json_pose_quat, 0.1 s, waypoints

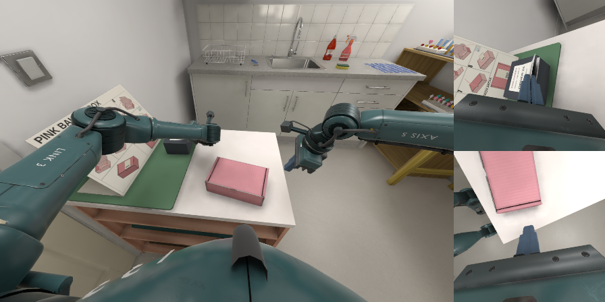R 451 -160 157, 18 22 -96, 97 -19 14, 0. L 659 233 109, 61 62 -49, 4 -65 -76, 0. Base. Head 6 43. Camera 111 8 532, 72 7 -69, 10 -100 0
{"right": {"position": [0.451, -0.160, 0.157], "rotation": [0.027, -0.758, -0.635, -0.142], "gripper": 0.000}, "left": {"position": [0.659, 0.233, 0.109], "rotation": [0.405, -0.856, 0.116, -0.301], "gripper": 0.000}, "base": [0.000, 0.000, 0.000], "head": [0.100, 0.758]}

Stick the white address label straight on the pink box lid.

{"right": {"position": [0.450, -0.160, 0.157], "rotation": [0.022, -0.754, -0.640, -0.143]}, "left": {"position": [0.659, 0.231, 0.107], "rotation": [0.405, -0.856, 0.116, -0.300]}, "base": [0.000, 0.001, 0.000], "head": [0.088, 0.750]}
